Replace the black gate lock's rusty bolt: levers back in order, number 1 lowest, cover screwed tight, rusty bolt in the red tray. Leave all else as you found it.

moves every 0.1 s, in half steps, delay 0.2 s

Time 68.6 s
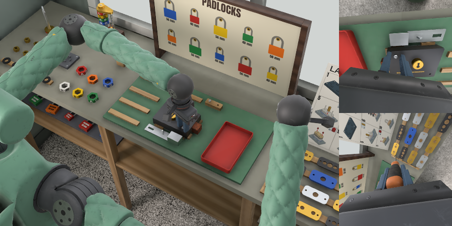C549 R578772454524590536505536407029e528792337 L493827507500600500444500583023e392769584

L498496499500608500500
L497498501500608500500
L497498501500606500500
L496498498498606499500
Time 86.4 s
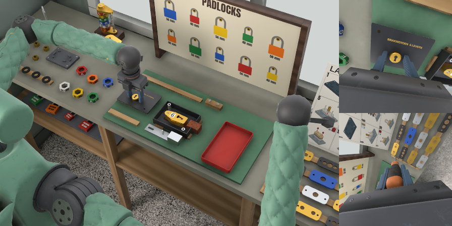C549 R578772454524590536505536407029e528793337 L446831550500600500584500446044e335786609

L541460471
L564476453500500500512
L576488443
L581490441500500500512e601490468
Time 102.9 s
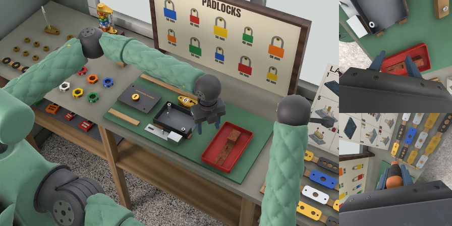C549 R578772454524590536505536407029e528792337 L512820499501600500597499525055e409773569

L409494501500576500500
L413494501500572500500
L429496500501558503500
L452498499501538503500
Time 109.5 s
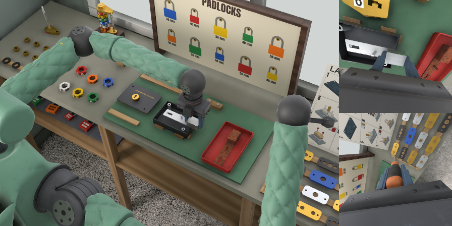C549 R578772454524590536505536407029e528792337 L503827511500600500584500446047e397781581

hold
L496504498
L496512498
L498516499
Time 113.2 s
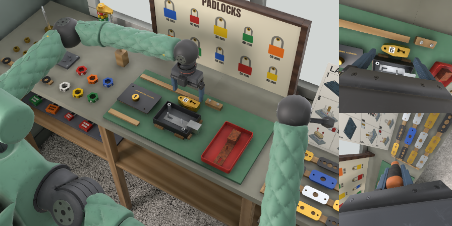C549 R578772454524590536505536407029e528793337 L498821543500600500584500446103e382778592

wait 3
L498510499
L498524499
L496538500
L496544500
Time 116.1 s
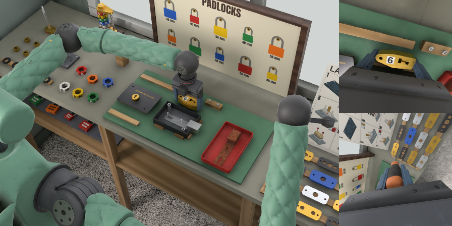C549 R578772455524590536505536407029e528793337 L498834543500600500584500446091e382785592

L483450474
L470468452
L455486432
L450498428
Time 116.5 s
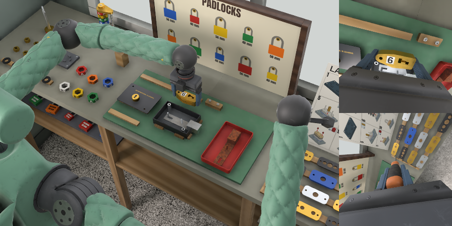C549 R578772454524590536505536407029e528793337 L497825540500600500584500446091e382781592

L456500435500502500500
L470504455
L482506474
L492504489
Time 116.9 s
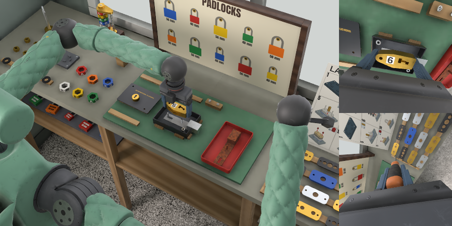C549 R578772454524590536505536407029e528793337 L487825524500600500584500445091e381780593

hold
hold
hold
hold
hold
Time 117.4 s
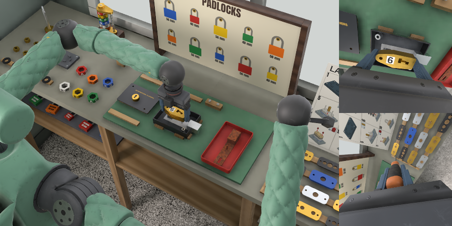C549 R578772454524590536505536407029e528793337 L486826522500600500584500445091e381781593

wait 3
L496500498
L496506498
L496508498
L498504499
L498504499
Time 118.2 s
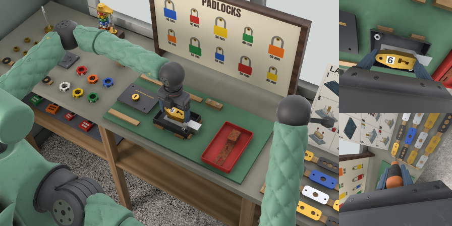C549 R578772454524590536505536407029e528793337 L486828522500600500584500445091e381782593

L496502498
L496500500
hold
L498494499
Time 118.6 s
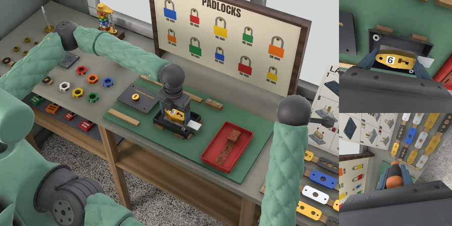C549 R578772454524590536505536407029e528793337 L485830522500600500584500445091e381783593

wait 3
L498502499
L498508499
L496512498
L496510500
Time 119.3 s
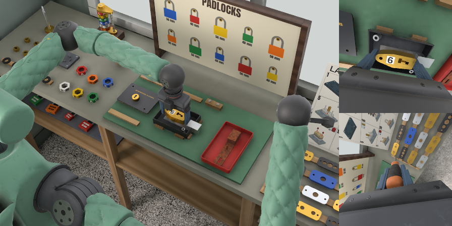C549 R578772454524590536505536407029e528793337 L486830522500600500584500445091e381783593

L497508501
L498506499
hold
hold
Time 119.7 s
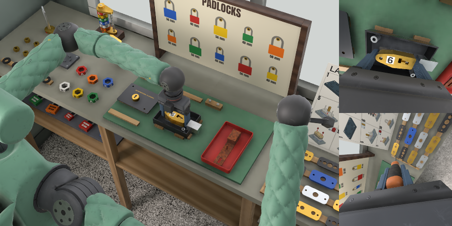C549 R578772454524590536505536407029e528793337 L485834522500600500584500445091e381785593

hold
L497498501500500500510
L497498501500500500503
hold
hold
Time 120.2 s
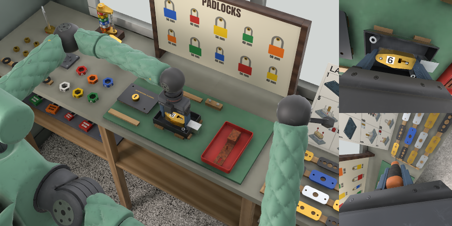C549 R578772454524590536505536407029e528793337 L486834522500600500584500445092e381786593

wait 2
L496482498
L496466498
L498454499
L496448500500500500496
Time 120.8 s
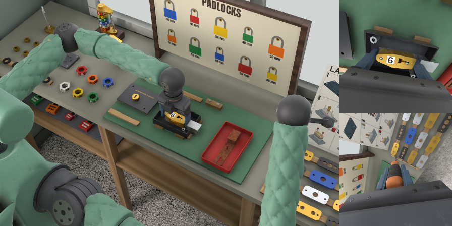C549 R578772454524590536505536407029e528793337 L485833522500600500584500445094e381785593

L486446507
L472450518500500500485
L447464537
L426482549500500500488
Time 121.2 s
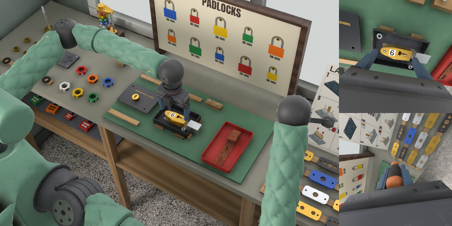C549 R578772454524590536505536407029e528793337 L484823523500600500584500445091e380780593

L415496557
L413498556500498500489
L415498557
L419496554500500500490
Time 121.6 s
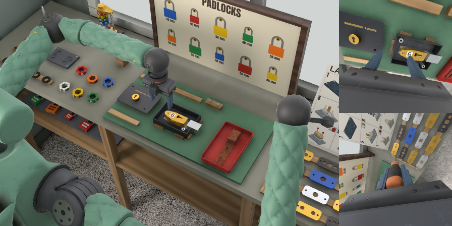C549 R578772455524590536505536407029e528792337 L471819533500600500584500445067e365779600

L420498553
L429500546499500502497
L449504533
L470510517
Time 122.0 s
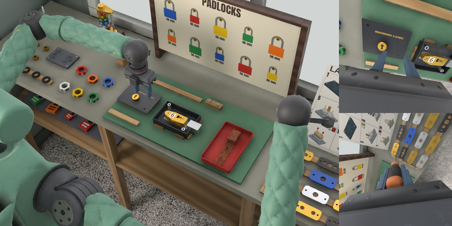C549 R578772454524590536505536407029e528793337 L453819545501600500584499446046e344780607

L486508507500500500500
hold
hold
hold
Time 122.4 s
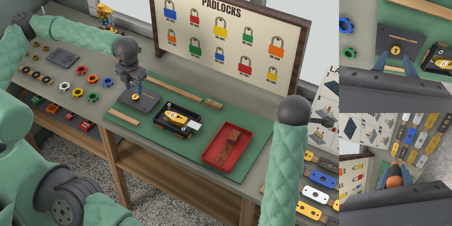C549 R578772454524590536505536407029e528793337 L446821550500600500584500446043e336782609

hold
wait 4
L500512500
L502528501500502500500
L500538500
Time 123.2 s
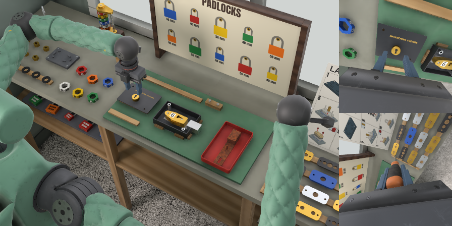C549 R578772454524590536505536407029e528793337 L446821550500600500584500446043e335782609

L498538499
L496532498
L498522499
L498510499
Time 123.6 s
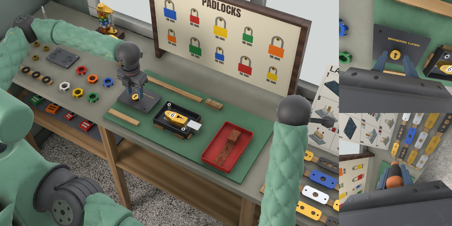C549 R578772454524590536505536407029e528793337 L447829550500600500584500445043e336787609

hold
hold
L498496499500500500460
L498496499500500500460
L498498499501500498460
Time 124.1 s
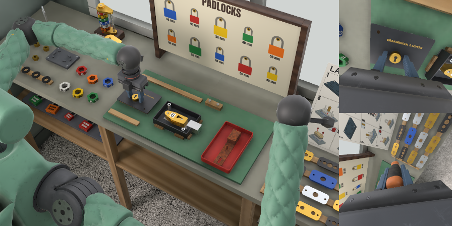C549 R578772454524590536505536407029e528793337 L447832550500600500584500445043e336789609

L496498500501500498469
hold
hold
L498498499
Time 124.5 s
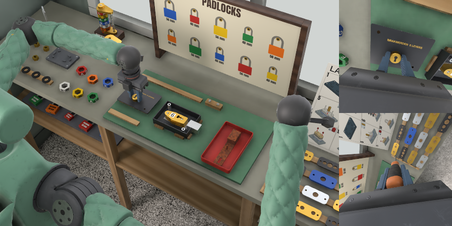C549 R578772454524590536505536407029e528793337 L447832550500600500584500445029e335789609

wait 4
L498482499e509488500
L498464499
L503446495
L513442486
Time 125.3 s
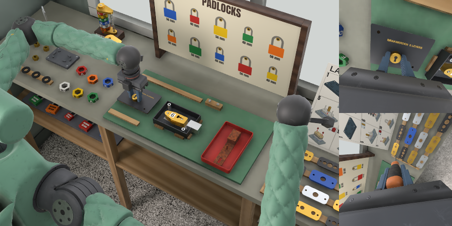C549 R578772455524590536505536407029e528793337 L447831550500600500584500445029e335788609

L540458466
L565478447
L577492437
L577496435
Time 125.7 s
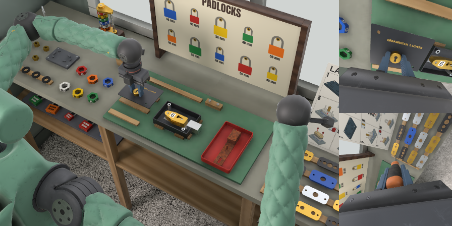C549 R578772454524590536505536407029e528793337 L449822548500600500584500445029e342782608

L577498435501498498500
L577496437
L573496439
L567498443
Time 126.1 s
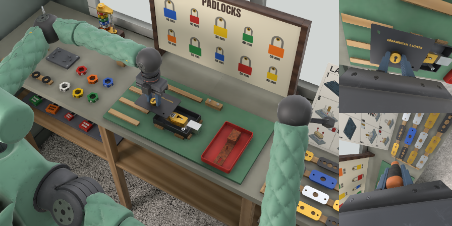C549 R578772454524590536505536407029e528793337 L468822533500600500584500446029e363781601

L546504460
L525508476
L506506492
hold
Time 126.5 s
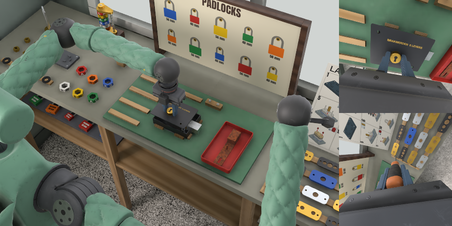C549 R578772454524590536505536407029e528792337 L482822521500600500584500446029e379781593

hold
L498494499
hold
hold
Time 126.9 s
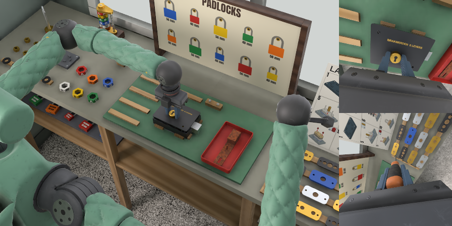C549 R578772455524590536505536407029e528792337 L483824520500600500584500446029e380781593

hold
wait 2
L497502501500498500500
L497508501
L497508501
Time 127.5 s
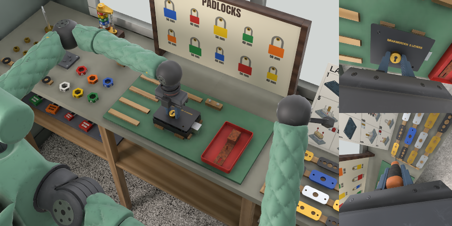C549 R578772454524590536505536407029e528792337 L484824520500600500584500446029e381781593

L496502498
L496500498
L498500499
hold
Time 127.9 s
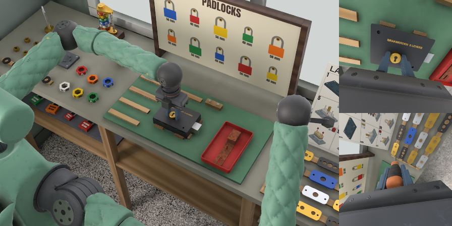C549 R578772454524590536505536407029e528792337 L484826520500600500585500447029e380783593

hold
hold
L496498500500500500511
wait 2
L498498499
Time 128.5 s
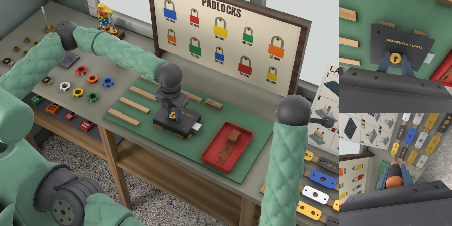C549 R578772454524590536505536407029e528792337 L484827520500600500585500447029e380783593

hold
hold
hold
L498480499
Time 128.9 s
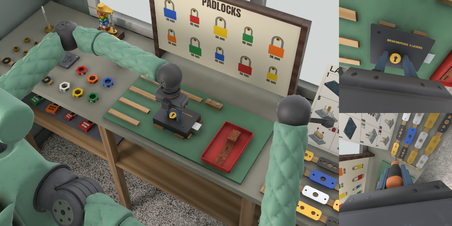C549 R578772454524590536505536407029e528792337 L484827520500600500585500447040e380783593

L498462499500498500500
L505450503500488500500
L514450507500474500497e517472488
L530466512500450500500e523476484
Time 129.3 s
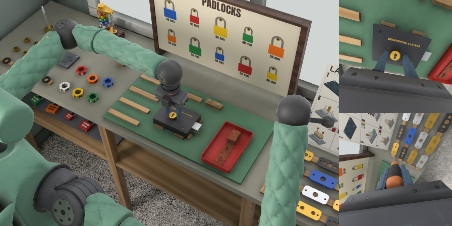C549 R578772454524590536505536407029e528792337 L484822520500600500585500448040e381781593

L546486520501426498500
L555502524500412500497
L560504527500402500494
L563504526501400498500
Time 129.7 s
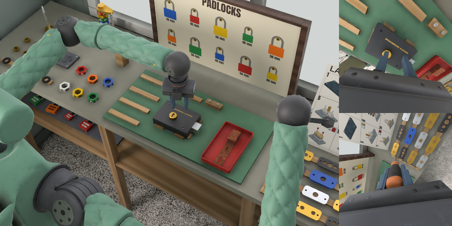C549 R578772454524590536505536407029e528792337 L492817524500600500599500489034e384776590

L561504525501400498500
L560504527501398498500
L564506528501396498495
L563506526501398498500
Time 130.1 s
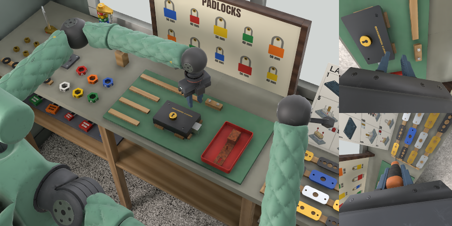C549 R578772454524590536505536407029e528792337 L506819530499600499580501560031e391774585

L564506528501398498500
L559508526501406498500
L550512521500416500500
L530520512500446500500
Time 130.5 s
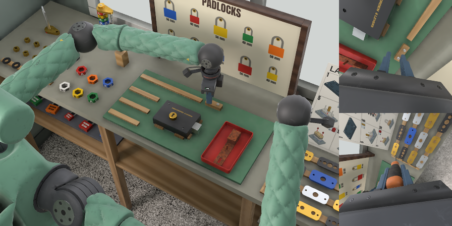C549 R578772454524590536505536407029e528792337 L521821536500600499517501599026e400773578

L512526503501476498497
L499518502
L497504501
hold
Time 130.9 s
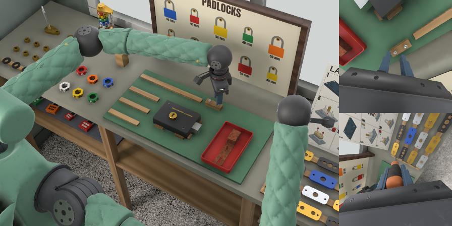C549 R578772454524590536505536407029e528792337 L527826538500600499483501598025e405775574

hold
hold
hold
hold
hold
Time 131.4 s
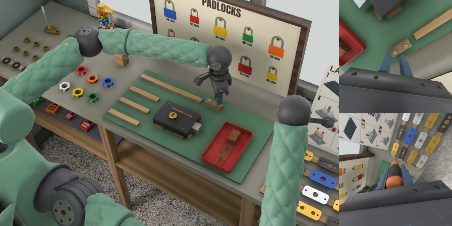C549 R578772454524590536505536407029e528792337 L527826538500600500483501599023e404776574

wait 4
L496508498502500501500
L497520496
L499522497
L498516499
L496506498
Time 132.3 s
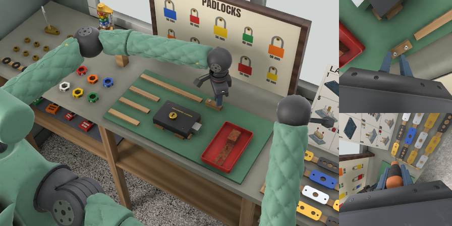C549 R578772454524590536505536407029e528792337 L527829538500600500483500599023e405777574

hold
hold
L498496499500500500477
hold
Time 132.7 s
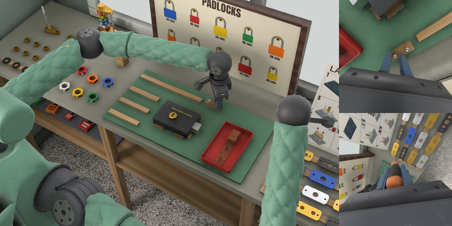C549 R578772454524590536505536407029e528792337 L527831538500600500483500599023e405778574

hold
hold
hold
hold
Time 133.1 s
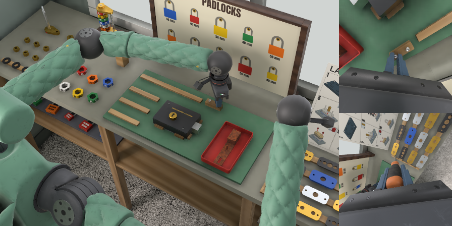C549 R578772454524590536505536407029e528792337 L527831537500600500483500599009e405778574

L497484501
L498468499
L496458498
L494454495500496500500
L484454488500476500500
